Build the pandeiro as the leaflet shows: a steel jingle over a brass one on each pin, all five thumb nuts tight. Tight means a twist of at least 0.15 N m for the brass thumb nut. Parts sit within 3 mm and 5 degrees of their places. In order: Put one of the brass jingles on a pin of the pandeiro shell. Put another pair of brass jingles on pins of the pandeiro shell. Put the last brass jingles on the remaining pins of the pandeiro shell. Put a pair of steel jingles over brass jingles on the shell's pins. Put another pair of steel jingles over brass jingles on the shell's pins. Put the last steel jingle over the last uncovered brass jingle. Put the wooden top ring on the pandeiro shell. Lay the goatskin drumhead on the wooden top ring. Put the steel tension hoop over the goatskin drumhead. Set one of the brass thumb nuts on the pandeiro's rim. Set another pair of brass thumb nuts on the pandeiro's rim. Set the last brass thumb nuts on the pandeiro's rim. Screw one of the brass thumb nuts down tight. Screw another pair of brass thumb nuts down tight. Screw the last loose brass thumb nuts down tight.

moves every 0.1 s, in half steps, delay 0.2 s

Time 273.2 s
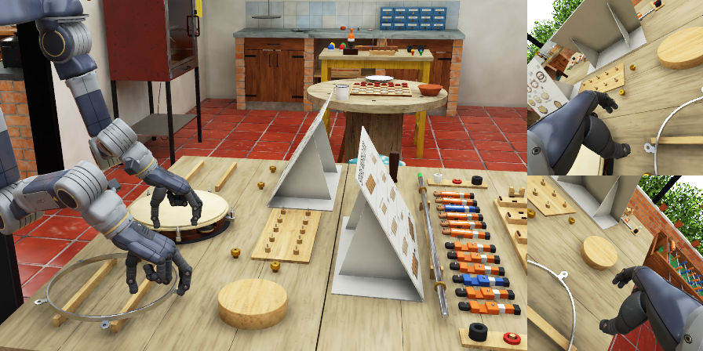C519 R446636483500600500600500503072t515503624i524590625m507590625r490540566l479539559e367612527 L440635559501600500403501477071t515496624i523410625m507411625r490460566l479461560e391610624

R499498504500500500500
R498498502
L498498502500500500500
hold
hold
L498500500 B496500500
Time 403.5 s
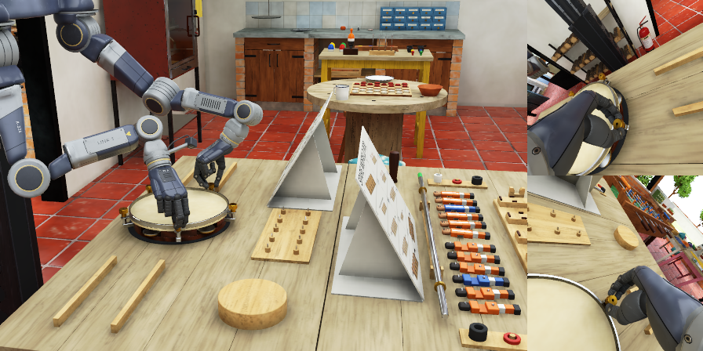C519 R442644579500600500532500405013t516532624i524560625m506560625r490543556l478542551e363609570 L456644649500600499600499492013t516467625i524439625m506439625r490457556l478458550e418584681

R496498501500534500500 L494496501504536499500
Rt502519493i499490497m500491496
Rt501514496i499493498m500494497 Lt500479492
Lt500481494i498510497
Rt500506498i499497499m500497499 Lt500491498i499505499m500504499e506490499
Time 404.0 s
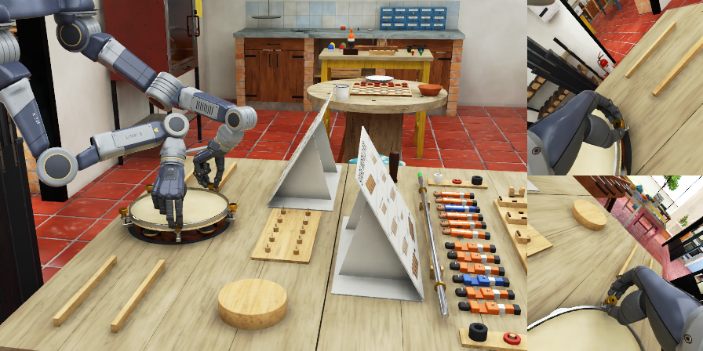C519 R442644579500600500497500400013t515532624i524559625m506561625r490543556l478542551e372605573 L456644649500600499590500457013t516467625i524439626m506439625r490457556l478458550e420582680

R496496499t500499500i499500500m499500500 L494494501500498500500t500501500i500499500m500499500
R496496499500484500500t500498500i499502500m500502500 L494494501500484500500t500501500i500498500m500498500
R498498498500462500500t500498500i500503500m500503500 L496496501500464500500t500502500i500497500m500497500
R498498498500434500500t500497500i500504500m500504500 L496496501500434500500t500503500i500496500m500496500
R498500500500408500500t500496500i500505500m500505500r500499502l500499501 L496498501500408500500t500505499i500495500m500496500r500501502l500501501
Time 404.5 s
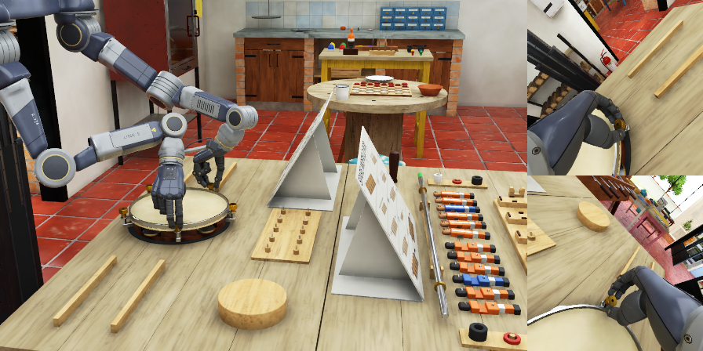C519 R442643579500600500511500401018t515529624i524562626m506563625r490543556l478542551e369607571 L456643649500600499595500469019t516470625i524436626m506437625r490457556l478458550e420581681

R496500501500396500500r500498506l501498506 L496500503500396500500i500497500r500502506l501502505
R496498503500396500500t500499500r500498504l500499504 L496498503500396500500t499503499r500501505l500502504e463544554
R498498502502398498500i500501500r500497504l500499503 L498498502500400500500t499500500r500501503l501501506
R500498500502402498500t500501500r500498504l501498503 L498498500500404500500r500502504
R500498498500406498500l501498503e465502498 L498500500500406500500l501500504
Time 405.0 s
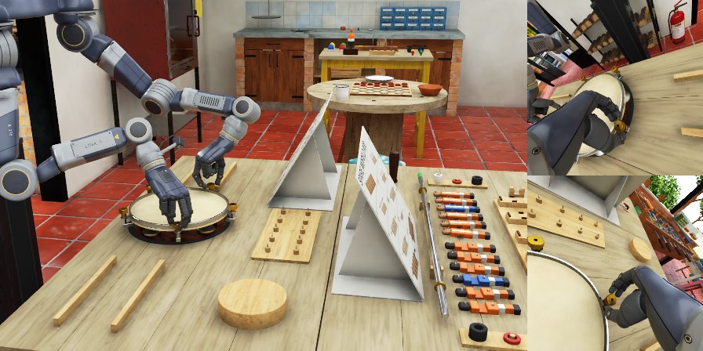C519 R441644579499600500585501448027t515525625i524567626m506568625r490541561l478540555e346613572 L456643649500600500582500557028t515475624i524432626m506433625r490459561l478460555e411592693

R502498498500402498500e490494457 L498500500500402500500l500500502
R500500498502396498500r500500502l500500501e509486427 L498500498500396500500r500500502
R498500498502392500500l500501501 L498498498500392500500l500500501
R496500499502388500500r500501501 L498498498500390500500
R498498498502388500500r500501501l500501501 L498500500500390500500r500499501
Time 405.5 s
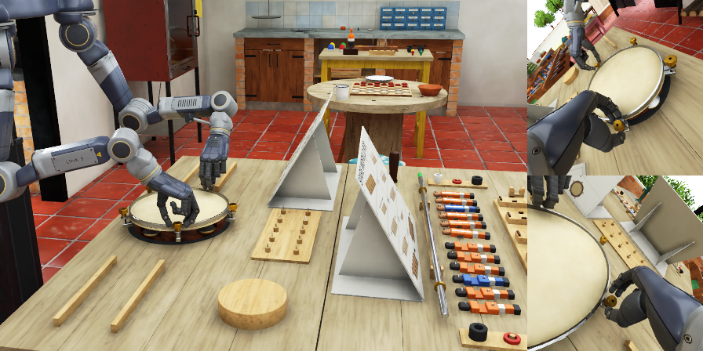C519 R442644579500600499592501538026t515526624i524567626m506568625r490539565l479538558e344611560 L456643649500600500501500600027t515474624i524432626m506433625r490461565l478461559e388607696

R498498498502388502500e586432404 L498500500500390500500
R500496500502390502500 L498500500500392500500
R500496500502394502500 L498500498500394500500
R500496502502398500500 L498500498502400500500
R500496502502404500500e598438504 L498500498502406500500
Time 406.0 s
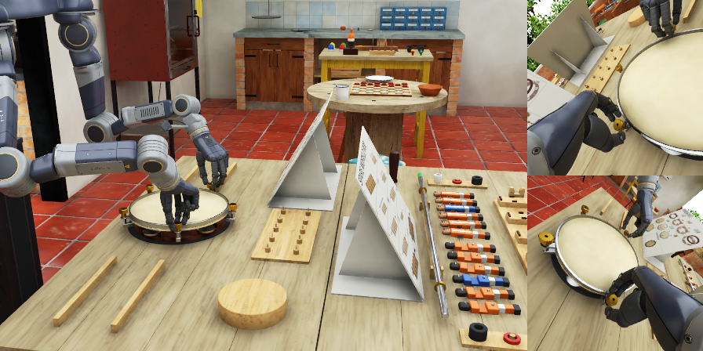C519 R441644579500600499514501599026t515526624i524567625m506568625r490540566l478539559e366595540 L456643649499600499415500553027t515474624i524432626m506433625r490460566l479461560e365614689

R500496502502406500500 L498500498502406500500e512500490
R500496502500402500500 L498500500502402500500
R498498502500398500500 L498500498502398500500e558494471
R498498502500394500500 L500498498502392502500
R498498500500390500500 L497498496502390502500
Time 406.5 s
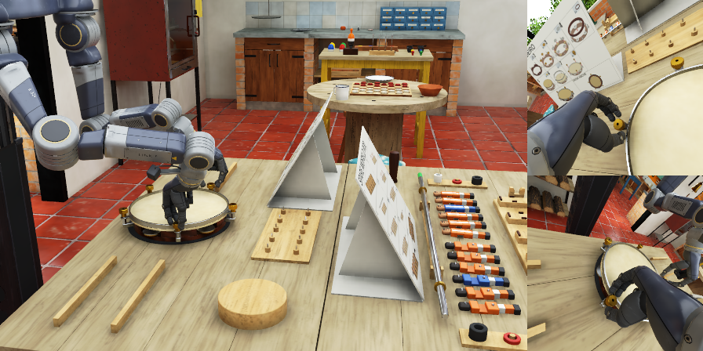C519 R442643579500600500423500564026t515526624i524567625m506568625r490540566l478539559e391580546 L455643649500600499411500455027t515474624i524432626m506433625r490460566l479461560e369614686

R498498500500388500500e549464556 L498498500502388502500
R498498500498406500500 L496498499502406502500
R498498500498450500500 L495496497502448502500
R496498501500486500500
hold
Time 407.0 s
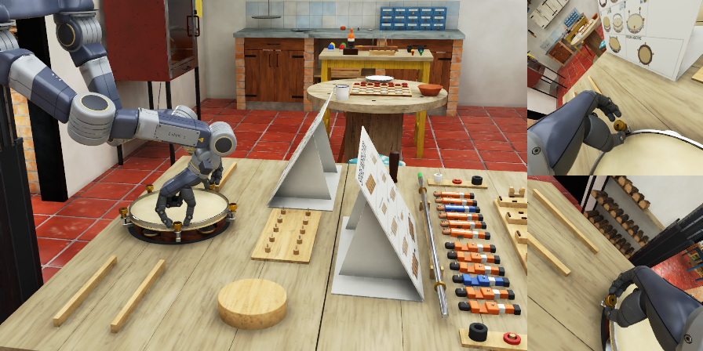C519 R442643579500600500400500495026t515526624i524567625m506568625r490540566l478539559e401572558 L456643649501600500465500406027t515474624i524432626m506433625r490460566l479461560e386608673

hold
hold
Rt500503500i500497500m501498500 L500500500t500497500i499504500m500502500
R496502501t500510500i500495500m501489500 L500502500t500489500i499507500m500510500
Rt500505500i500494500 Lm500505500
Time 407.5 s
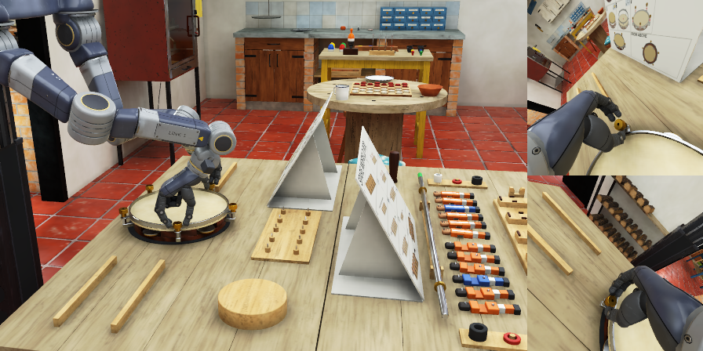C519 R442643579500600500400500494025t515527624i524566626m506568625r490540566l478539559e401572558 L455643649500600500465500406026t515474624i524433626m506433625r490460566l479461560e387608673

R496500501500502500500t500502500i500494500m500494500 L498500500500502500500t500495500i500507500m500505500
R496498501500510500500t500499499i500494500m499500499 L498500500500510500500t501496499i500504499m500503499
R498500500500522498500t501510498i499497499m499495498r500500499 L498500502500522500500t501488496i499507497m499507497r500500498l500500498
R498500500500554498500t501518495i499496498m499491497r500500497l501500497 L498500502500552500500t501484494i499508496m499508496r500500497l501500497
R498500500500586500500t502518495m500491497 L498500500498582500500
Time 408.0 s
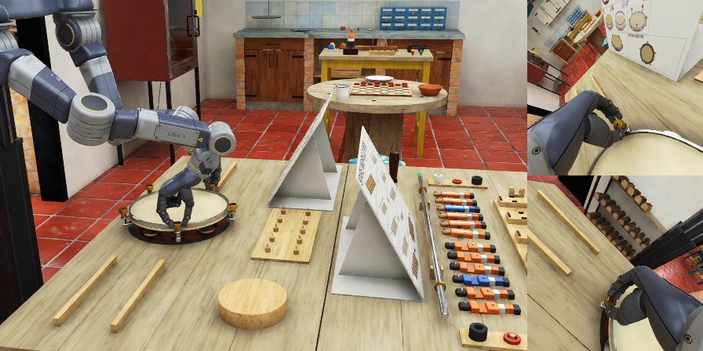C519 R441644579500600500400500507015t515530625i524560626m506561626r490540565l478539559e401573557 L456644649500600500453500412015t516468625i524439626m506439625r490460565l478461559e385608674

R496500501500602500500i499494497r500500497e461524455 L498498500498596500500t501483494i499508498m500508497r500500497l501499497
R496498501500606500500t502518494i499492497m500490495r500500497l501500498 L498498500500598498500t501481494i498509498m500509497r500500497
R496500501500606500500t502519494i498492497m499489495l500500498 L498498500500600498500t501479493i498510497m500510496l500500498
R496500501500604500500t503522493i498491497m499488495r500500497l500500498e415552451 L498498500500600498500r500500497l500500498
R496498501500602500500m499489495r500500497l500500498 L498498500500598498500l500500498
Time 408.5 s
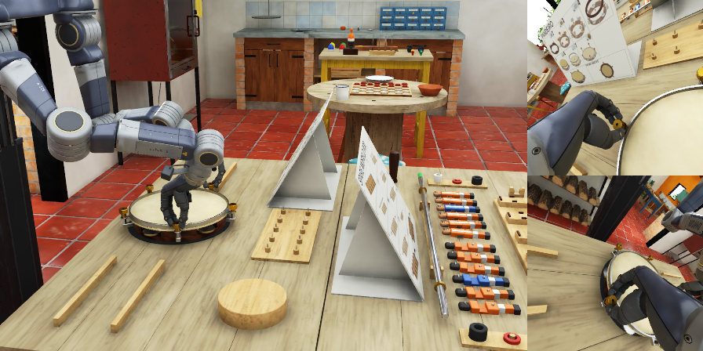C519 R441644579500600500440500580013t514532624i524560625m506560626r491540561l479539555e387582545 L456644649499600500404499473013t516468624i524439626m506440625r490460561l479460555e368613686

R496498501502600500500l500501498 L498498500500596498500r500499497l500499498
R498500500502600500500r499501497l500501498 L498498500500594498500
R498500500500600498500e402554510 L498498500500594498500l500499498
R496500501498602498500 L498498500500596500500r499499498
R496500501500604500500t503520493m500488495r500501499l500501499 L498498498498600500500
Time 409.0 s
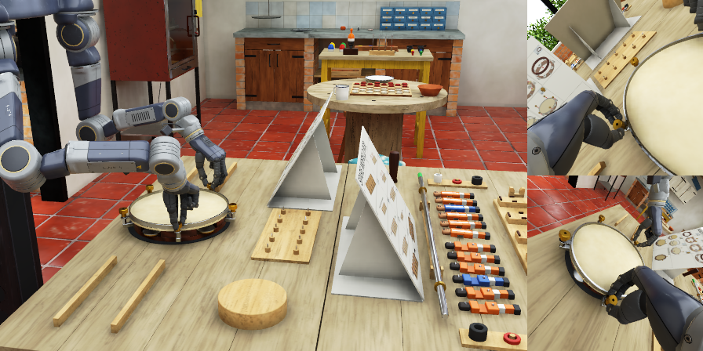C519 R441644579500600500530500595013t515533625i524560625m506561626r490541557l479540552e362597541 L456644649500600500418500558013t516467624i524440625m506439625r490459558l479459552e365614687

R498500500500604500500 L498498498498600500500
R498500500500604500500 L498498498498600498500r500498499
R498498500500604500500r500502499l500501499 L498498498500600498500
R498498500498604500500 L498498498500600500500
R498500498498602500500 L498498498500596500500
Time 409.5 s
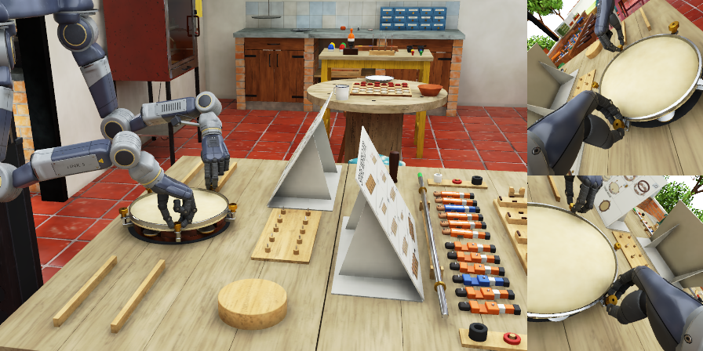C519 R441644579500600501596500529013t513533624i524560625m506561626r490542556l478542551e342611561 L456644649500600500497500600013t516468624i524440625m506440625r490457556l478458551e386609691

R498500498498600500500 L498498498500592500500t499483495i498508498m500508497
R497500496498598500500t508521493e544496484 L496498499500592500500t499485495i498507498m501507497
R497500494498600500500 L496498499500592500500t498485495
R497498496500588498500t512520494m499486494 L496498499500580500500t497484495i498509497
R498498500500564498500t513520493i497490496m499489495 L496500501500560500500t496481494i498510497m500508497
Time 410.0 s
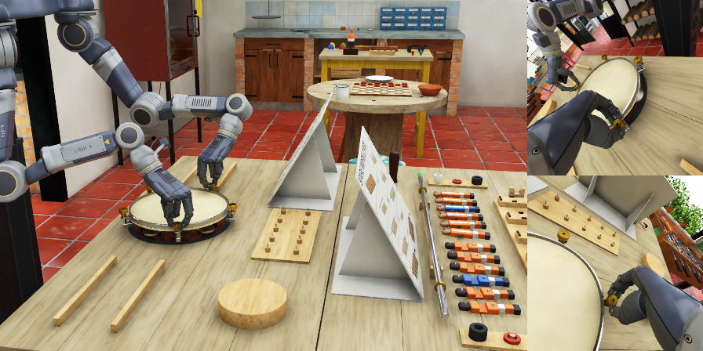C519 R441644579499600500580501440011t509533624i525560625m506560626r490543556l478542551e348612567 L456644649500600500576500565014t518468625i524439626m506440625r490457556l478458551e408596689

R498498500500538500500 L496500503500536500500t494479492m500508496
Rt516520493i497489496m500491495 Lt494478492i499510496m499509496
L496500501500504500500t493479492i499511496
R498500500500502500500
Rt517521493
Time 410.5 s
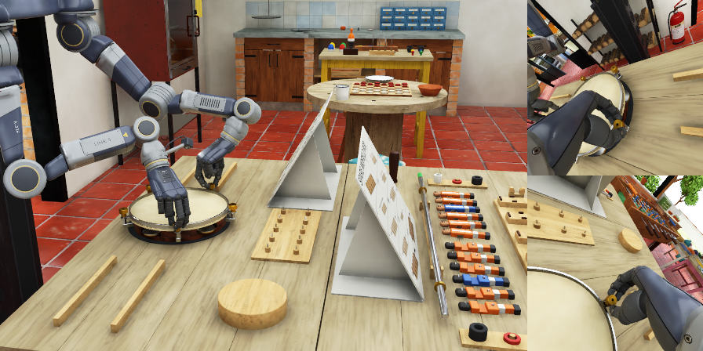C519 R441644579500600500558500419011t508533624i525560625m506559625r490543556l478542551e356610566 L456644649500600500592500540013t520468625i524440625m506440625r490457556l478458551e413591686

Lt492479492i498510497
R500498500t509511497i498495498m500495498 L498498498t495489497i499505499m500504499
R500496500t499500500i500499500m500499500 L498496498t501500500i501500500m500501500
R500494500t499499500i500501500m500501500 Lt500502500i500499500m500499500
R500496500500500500500t499498500i500503500m500502500 Lt500503500i500497500m500497500
Rt501497499i500504499m500504499 L498498498t499503500i499496500m500496500
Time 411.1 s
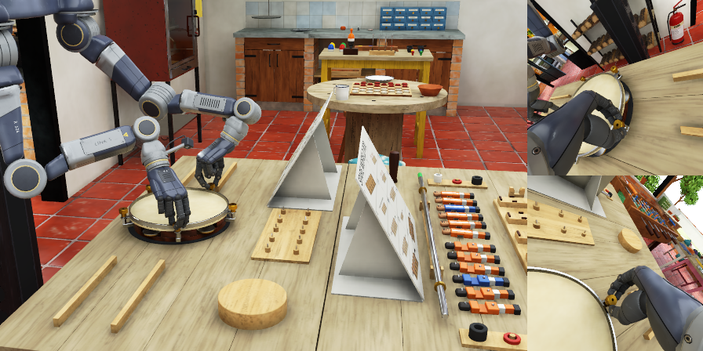C519 R441644579500600500558500418014t508531624i525561625m506560626r490543556l478542551e357610566 L456644649500600500592500540015t521469625i524439626m505440626r490457556l478458551e413590686

R498498500t503493500i500508500m500509500r500499502l500499501 L498498498500498498500t497507500i500493500m500492500r500501502l500501502
Rt506493500m500508500r500496504l501497503 Lt496506499r500504503l500501504
Rt505496501i499504501m500505500r500499505l500498504 Lt496503500m501495500r500501505l500501503
R498500500500494500500t504499500r500499503l501499506 L498498500500496500500t497500500r500501503l501501505
R498500500500486500500t502501500r500501505l501500505 L498498500500486500500t498499500r500499505
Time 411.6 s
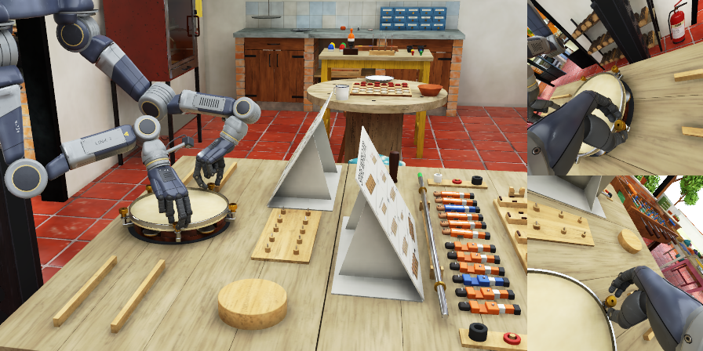C519 R442643579500600500558500419030t512524624i525569625m506569626r490541558l478540553e357610565 L456644649500600500591500541030t518477625i524431626m505432625r490459558l478460554e413591686

R496500499500462500500e467506496 L498498500500462500500r500501505l501501504
R496500501500428500500l500500502 L496498501500430500500r500501505
R496498501502408500500t501500500r500500502 L496498501500410500500r500500502
R496496501502404500500l500499501 L496498501500404500500r500500501l500500501
R498498500500402498500e470500493 L498500500500402500500
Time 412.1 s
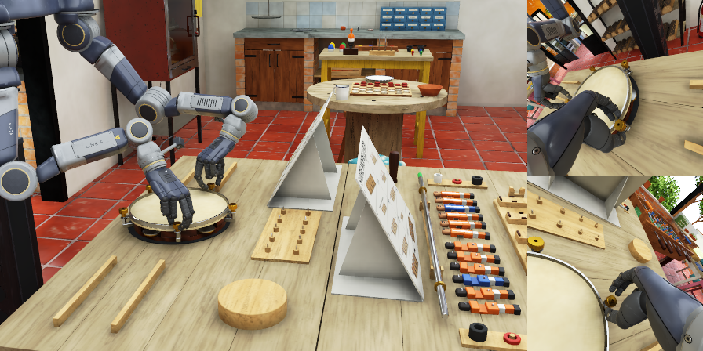C519 R442644579499600500585501447030t514524624i524569626m506570625r490541564l479540559e345612567 L456643649500600500570500572030t515476625i524431626m506431626r490460565l479461559e404599690

R500498500500400498500r500499501 L498500500500398500500
R500500498502410498500 L498500500500410500500
R498498498502446498500 L498498500500448500500
R498498498
hold
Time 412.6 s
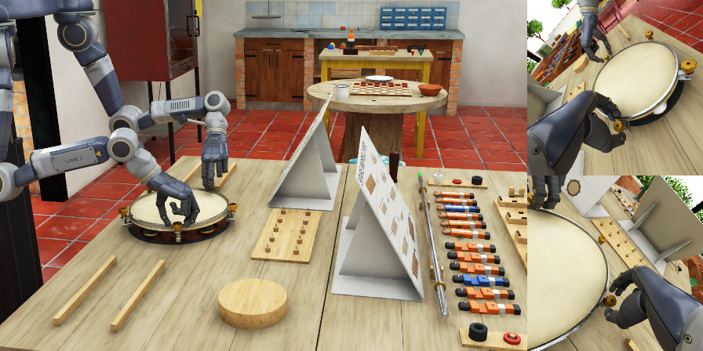C519 R442643579500600500596500528030t515524624i524569626m506570625r490540566l479539559e342610560 L455643649500600500491500600030t515476625i524431626m506431626r490460566l479461560e384610690

hold
L498500500
Rt500501500i500497500m500498500 Lt500498500i500504500m500502500
R498500500t500509500i500489500m500490500 L498500500t500489500i500512500m500511500
R498502502t500511500i500488500m500488500 L499502504t500496499i500503499m500502499
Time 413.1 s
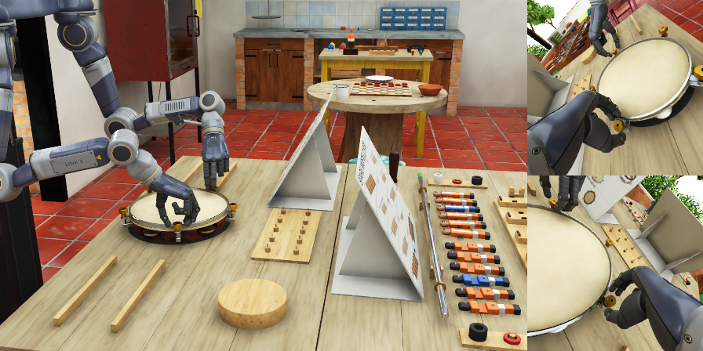C519 R442643579500600500595500531030t515524624i524569626m506570625r490540566l479539559e343610559 L456643649500600500488500599030t515476625i524431626m506431626r490460566l479461560e384610690

R498502502t500511500i500493500m500493500 Lt500499500i500503500m500502500
Rt500501500 Lt500498499i500503499m500502499
R498502502t501508497i498494498m500497498r500500499l500501499 Lt500490498i499509499m500507499r500500499l500500499
Rt502516494i498491496m499493496r500500497l501500498 Lt501482495i498512497m499510497r500500497l501500497
Rt503521493i498489496m499491496l501500497 Lt502480493i498512496m499510496
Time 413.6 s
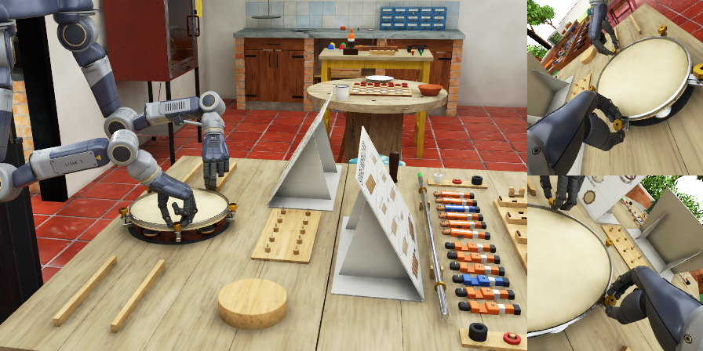C519 R442643579501600500595499531016t515529625i524560626m506561626r490540566l479539559e343610560 L456644649500600500489500599016t515469624i524439626m507437625r490460566l479461560e384610690

Rr500500497l501501497 Lr500500497
R498500500500502500500t503521493i498489496r500500497l501500497 Lt502480493i498511496m500509496r500500497l501500497
Rr500500497l500500498 L500498502500502500500t502481494
R498500502500506500500r500500497l500500498 L500498502500508500500r500500497
R498500502500516500500 L498498500500516500500r500500497l500500498
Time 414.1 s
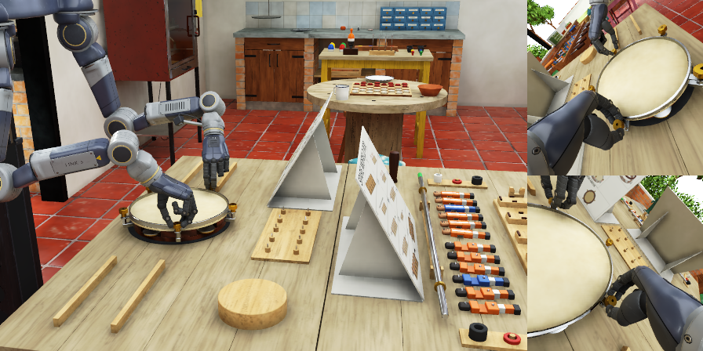C519 R442644579500600500595500531014t515530624i524559626m506560625r490540561l479539555e343610560 L456644649500600500489500599013t515468624i525440626m506439625r490460561l479461556e384610690

R498500502500536500500r500501497l500501498 L498498500500536500500
R498500500500558500500 L498500500500558500500
R498500500500570500500 L498500502500570500500t499481494r499499498l500499498
R498498500500572500500m500491496r499501499l500501499 L496500503500572500500
R500500500498564500500t508519494r499501499l500501499 L496500503500564500500t495482493i497513495
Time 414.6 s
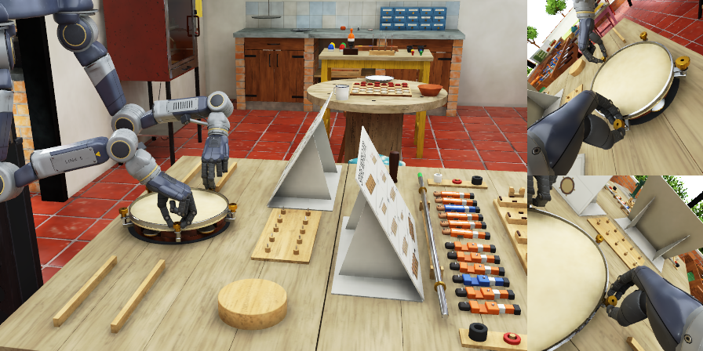C519 R442644579500600501600500498013t512531624i524558625m506560625r491541558l479540553e341613568 L456644649500600500522500598013t519468624i524440626m506440625r491460558l479461553e395605691

R500500498498550500500 L496500503500550500500t493482493m500507497r500498499l500499499
R497500496500532498500t512519494m500489495r500501499l500501499 L496502503500530500500
R497500496 Lt491483493
Rt515519494i498494498r500501499
Lt490483493r500499499l500499500
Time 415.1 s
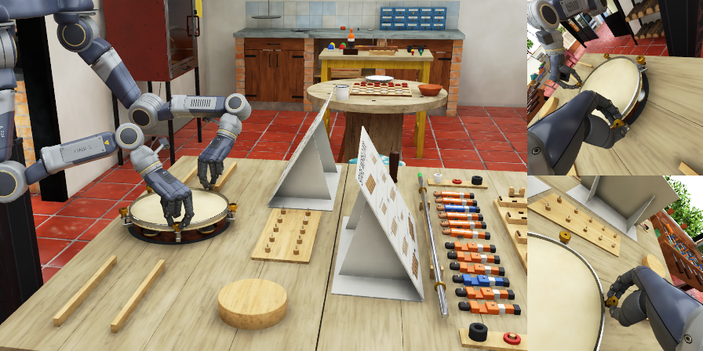C519 R442644580501600500590499456011t508532623i524555624m507561625r490542556l478542551e344613569 L456644649500600499562500579012t521467624i523438626m506440625r490458556l478459551e404599690

Rt513518495m499489495
R497498494t506508498i499497499m499495498e508496486 Lt489483494
R497496494t499500500i500500499m499500500e508496486
R497496493t499498500i500502500m500501500e507498493
Rt500497500i500503500m501503500e506498497
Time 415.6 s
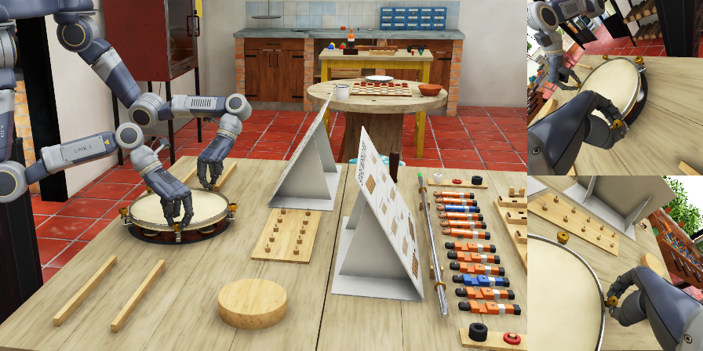C519 R442644580501600500590500456013t508531623i525556625m506562626r490543556l478542551e344612568 L456644649500600499562501579013t520467624i523439626m505440625r490457556l478458551e404599690

Rt500496500i500504500m501504500 Lt489483493i499513496
R497498496500498502500t503493500i499509500m500507500r500499502l500499501
Rt505496501i499511500r500498506l501498505
Rt506497501m499503500r500499505l500498504 L500500500i498510497
R498500502500494500500i499503501r500499503l501498504
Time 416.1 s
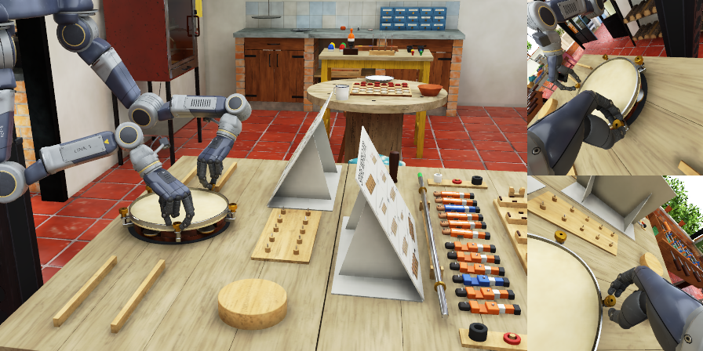C519 R442643578500600500590500456028t510525624i525567625m507569626r490541558l478541552e345612567 L456644650500600500562500579011t519467624i525441625m505439625r490457556l478458551e404599690

R498500502500484500500t503500500i499499500r500500502l501498503
R498500500500458500500r500500502l501499503
R498500500500428500500i500499500r500500502
R500498498500412498500r500500502
R500498498502410498500r500500502l500500501
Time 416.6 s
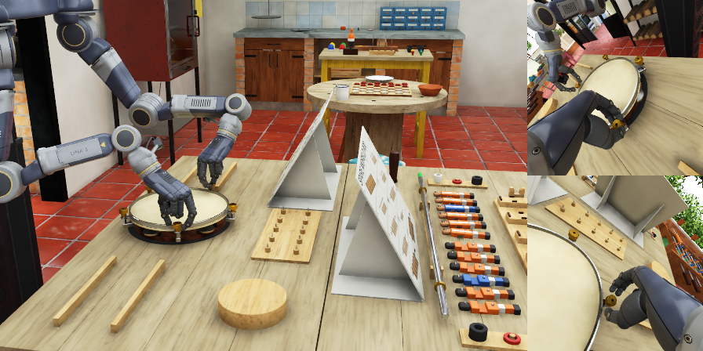C519 R441644579499600500599501486030t515524624i524569625m506570626r490541563l479538558e342613568 L456644650500600500562500579011t519466624i525441626m505439625r490457556l478458551e404599690

R498498498502434500500r500500502l500500501
Rr500500502
R498500500500494500500
hold
Rt500501501i500498500m500498500
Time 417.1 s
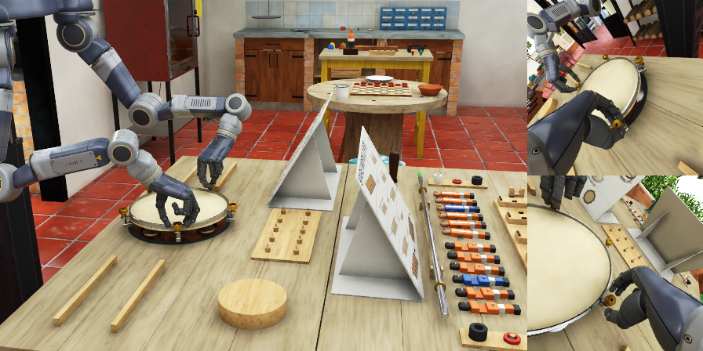C519 R442643578500600500595500532030t515524624i524569626m506570626r490541566l479539559e343611560 L456644650500600500561500579011t519466624i525441626m505439625r490457556l478458551e404599690

Rt500509501i500489500m500489500
R498502502t500512500i500488500m500488500
Rt500505499i500497499m500497499
Rt501511497i499495498m500496498r500500498l500501499
Rt503518494i498492497m500494496r500500497l501500497
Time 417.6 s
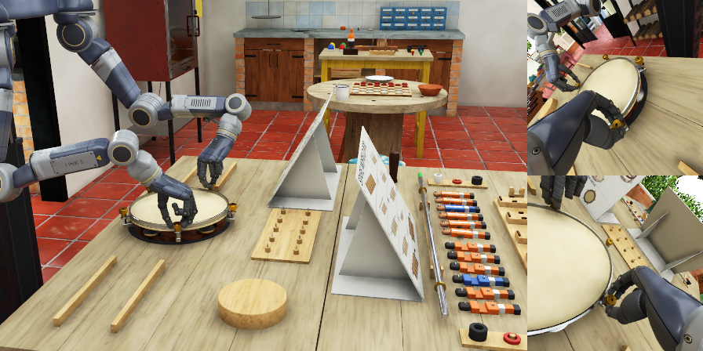C519 R442644579500600500595500531016t514530625i524561626m506561626r490541566l479539559e343611560 L456644650500600500561500579011t519467624i525441626m505439625r490457556l478458551e404599690

Rt503521493i498490497m500491496l501501497
Rt503521493i498490497m499491496r500500497
R498498500500502500500t504520493r500500497l501501498
Ri498490496l500500498
Rt504516495i499491497m500493498r500500497l500500498
R500498500500506500500t504514496i499492498m501494498l500500498
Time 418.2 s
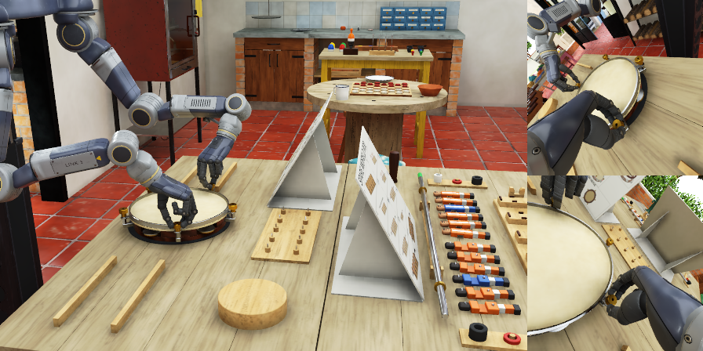C519 R441644579500600500595500531014t513532624i524561625m505561625r490541561l479540555e343611560 L456644650500600500561500579011t519467624i525442626m505439625r490457556l478458551e404599690

R500498500500516500500t504515496r500501497l500501498
R498498502500536500500l500501498
R498500502500558500500t504518494i498491497m499493497r500501498
R498500500500570500500t505520493m499491496l500501499e496506533
R498500500500574498500t507521493i498491497m499490496r499501499l500501499
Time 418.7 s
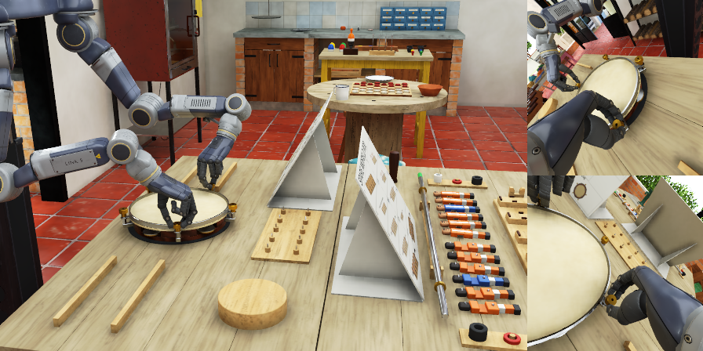C519 R441644579500600500600500505014t512531624i524560625m507561625r490541558l479541552e341612566 L456644650500600500561500579011t519467624i525442626m505439625r490457556l478458551e404599690

R500500498498564498500t508520493r499501499
R499500496498550500500t510519494
R499500496500530500500m500489495r500501499
R499500494500514500500t513519494
hold
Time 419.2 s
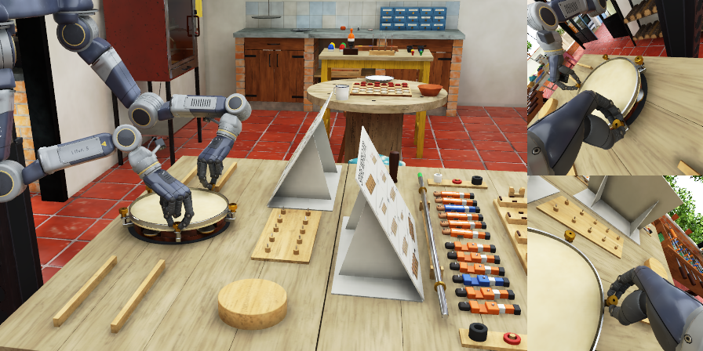C519 R442644579501600500590500457012t509533624i525557625m506562626r490542556l478542551e344613569 L456644650500600500561500579011t519466624i525441626m505439625r490457556l478458551e404599690

Rt515520493
R498500498500500500500
hold
Rt516520493m498488495
hold
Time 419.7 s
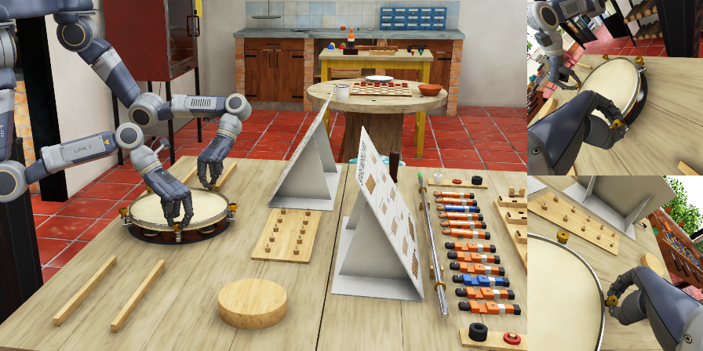C519 R442644579501600500590499456012t510533624i525558625m507562626r490543556l478542551e344613569 L456644650500600500561500579011t519466624i525441626m505439625r490457556l478458551e404599690

hold
R498500498500500500500
hold
hold
hold
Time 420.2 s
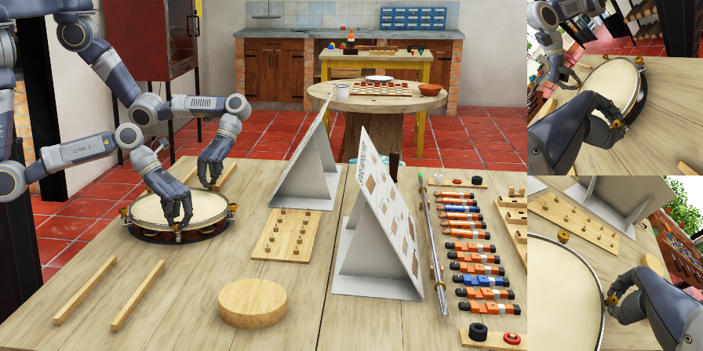C519 R441644579501600500590499457012t512533624i525558625m505562626r490543556l478542551e344613569 L456644650500600500561500579011t519466624i525441626m505439625r490457556l478458551e404599690

R499500496t509512496i498495498m500493497 Lt494490497i498505498m500506498
R499500494500504502500t502502500i500499500m500499500 Lt499498500i500501500m500501500
Rt500499500i500501500m500501500 Lt500501500i500499500m500499500
Rt500498500i500503500m500503500 Lt500503500i500498500m500497500
Rt501497500i500504500m500504500 Lt499504500i500497500m500496500
R498498498t501495500i500507500m500506500r500499501l500499501 L498496498t498507500i500492499m500494500r500501501l500501501
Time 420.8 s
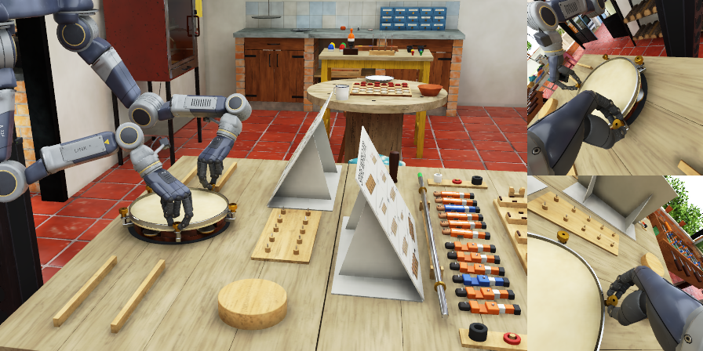C519 R442644579500600500590500456017t511530624i525560625m505563626r490543556l478542551e344612568 L456644650500600500562500579015t521468624i526439626m505437625r490457556l478458551e404599690

R496476501t503494500i499508500r500499502 L498478498t496507500i500490499m501495500r500501502l500500503
R497456505500496500500t503496500m501503500r500498506l501498505 L496460501500498500500t496504500i498493499m501497500r500501505l500501503
R496460509500474500500t503499500i499503500r500499504l501499504 L492460500500480500500i498498500r500501504l501502506
R494474511500448500500r500497504 L489472496500456500500r500501507l501502504
R493488507500428500500r500498503l501499503 L489486496500436500500l500500503
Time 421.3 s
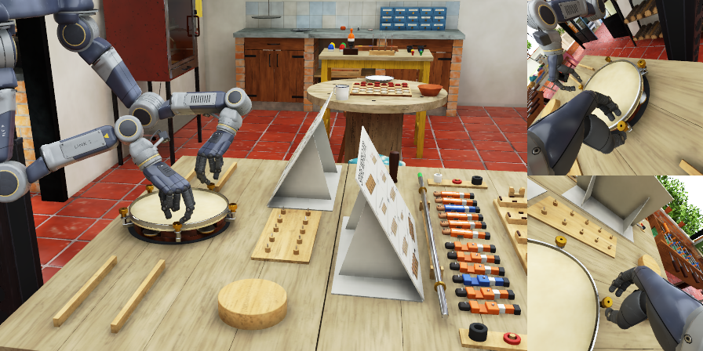C519 R441638580500600500593500462030t514524624i524569625m506569626r490541561l479540555e346612567 L456638649500600500557500582030t516475624i524430625m506431625r490459560l478459555e403599691

R495494505500414500500r500499503e492492469 L491494498500422500500i500501500r500501504l500500502
R496498503502410500500l500499503 L495498497500416500500t499500500
R498500500502410500500r500501501 L497498496500416500500r500500501l501501502
R498500500502410500500r500501501 L495498497500418500500
R498498500500410500500r500501501l500501501 L494498499500416500500
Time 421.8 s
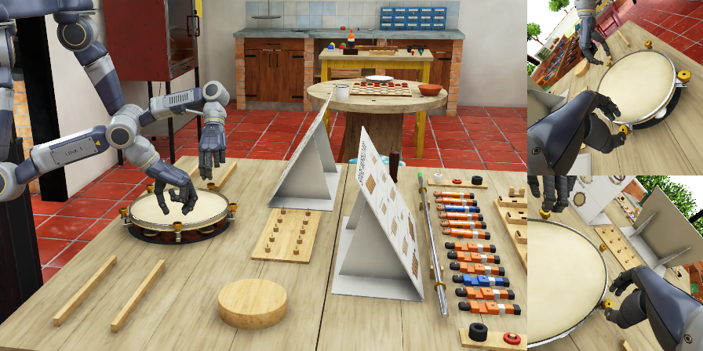C519 R441636581500600500589500545029t515525624i524569625m506569626r490539565l479539559e345609557 L454636648500600500482500598029t515475624i524431625m506431625r490460566l479461559e385609690

R496498503500410500500r500501501 L494500499500416500500
R496498503502410500500r500500501e568448438 L496500499500416500500
R499498504502410500500 L496498499500416500500
R499498504500410500500 L493498497500416500500
R497498505500410500500 L493500497500416500500
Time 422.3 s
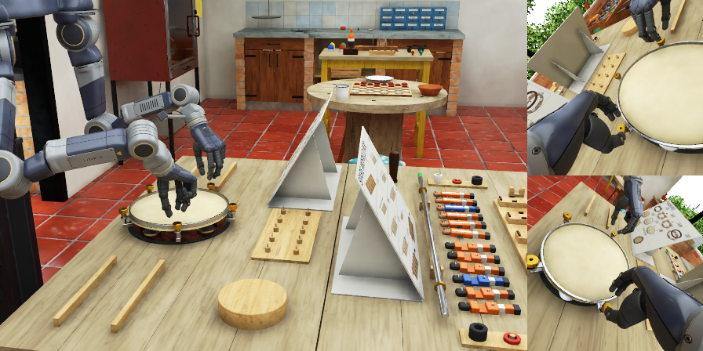C519 R440636582500600500525500597029t515525624i524569625m506569626r490540566l478539560e361597540 L453636648500600500417500556029t515475624i524431625m506431625r490460566l479461559e367614687

R497498505502410500500 L496500499500416500500
R499498504500410500500 L496498499500418500500
R499498504500410500500e586444522 L496498499500424500500
R497498505500410500500 L496500501502436500500
R497498505500410500500 L498498500502448500500
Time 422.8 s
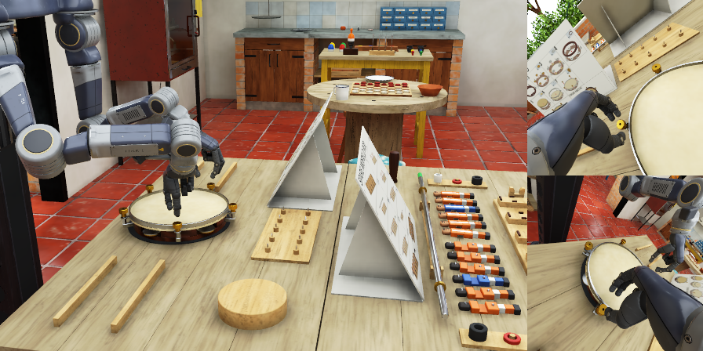C519 R440636582500600500451500587029t515525624i524569625m506569626r490540566l478539560e384583541 L452635647500600499400500491029t515475624i524431625m506431625r490460566l479461559e365614686

R497498505500410500500 L498498500500462500500
R497498505500412500500e553460545 L496498501500476500500
R496498503500416500500 L496500501500488500500
R496496503500424498500e534468530
R496498503500440498500e528470521
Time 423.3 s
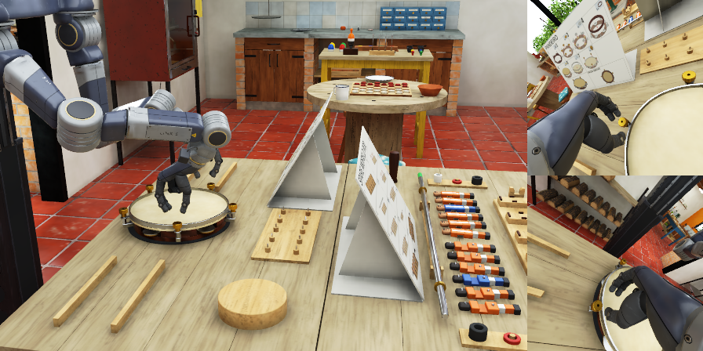C519 R440636583500600501403500523029t515525624i524569625m506569626r490540566l478539560e399573552 L452635647500600500408500461029t515475624i524431625m506431625r490460566l479461559e370613684

R496498503500456500500e521470514
R496498503500468500500
R498498502498476500500e510484510
R498500500498486500500
R498500500500496500500
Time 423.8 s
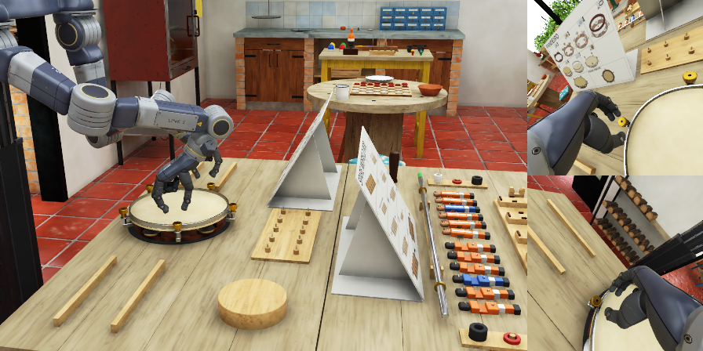C519 R440635584500600500402500482029t515525624i524569625m506569626r490540566l478539560e403566555 L452636647500600500408500461029t515475624i524431625m506431625r490460566l479461559e370613684

hold
hold
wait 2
B496500500
B485500500
B470500501
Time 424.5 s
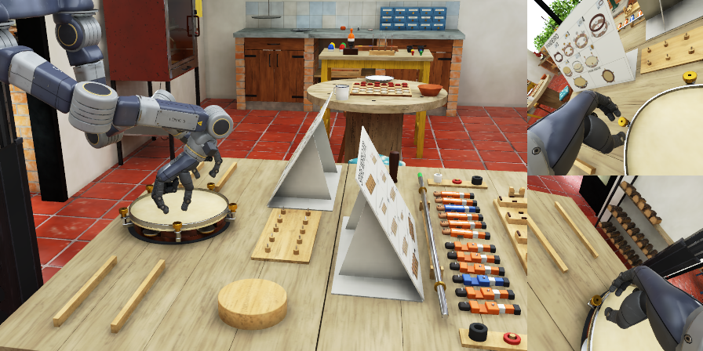C519 R440636584500600500402500480029t515525624i524569625m506569626r490540566l478539560e403566556 L452636647500600500408500461029t515475624i524431625m506431625r490460566l479461559e370613684

B457499501
B448499501
R490494500 B444499501
B446499501
B453499501
